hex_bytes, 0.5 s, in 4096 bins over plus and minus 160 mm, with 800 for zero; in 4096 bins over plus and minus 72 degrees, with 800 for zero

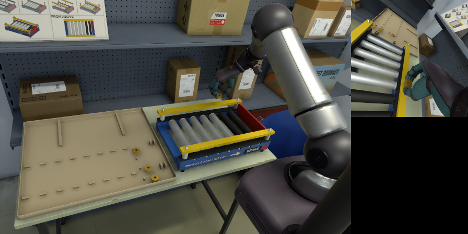R 261 543 926, 0 100 0, -99 0 -11, 19, tips 15 28 124, 23 61 125, 6 63 125, -10 43 56, -22 42 51. Base. Camera 710, 8 59 80, 99 -13 0

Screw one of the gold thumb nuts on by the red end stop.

6FE53382C7FF7FF5B8F3E800800800800800800800800800800800800800800800800800800
